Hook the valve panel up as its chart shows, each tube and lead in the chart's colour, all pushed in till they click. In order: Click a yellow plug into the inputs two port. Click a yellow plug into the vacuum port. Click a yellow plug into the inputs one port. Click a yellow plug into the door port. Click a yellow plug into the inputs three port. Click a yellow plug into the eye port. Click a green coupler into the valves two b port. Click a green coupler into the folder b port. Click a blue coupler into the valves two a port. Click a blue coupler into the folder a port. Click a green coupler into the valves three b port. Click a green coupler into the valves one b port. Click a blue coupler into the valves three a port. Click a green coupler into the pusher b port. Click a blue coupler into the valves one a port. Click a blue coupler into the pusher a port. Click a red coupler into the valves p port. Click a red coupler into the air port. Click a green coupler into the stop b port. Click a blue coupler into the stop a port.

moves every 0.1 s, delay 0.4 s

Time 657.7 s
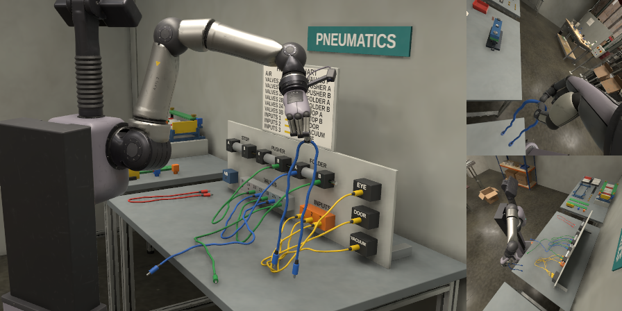C513 R540560528520598500483504402000t514531591i516544593m506538552r492537546e463506577

hold
hold
hold
hold
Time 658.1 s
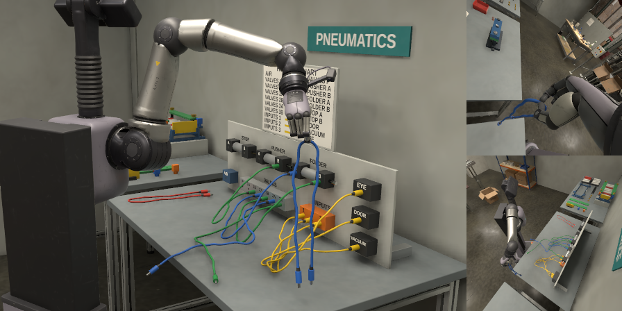C513 R540560528520598500483504402000t514531591i516544593m506538552r492537547e463506577

hold
hold
hold
hold
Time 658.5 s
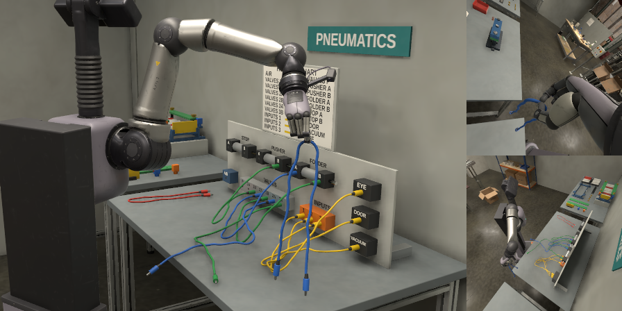C513 R540560528520598500483504402000t514531591i516544593m506538552r492536547e463506577

hold
hold
hold
hold
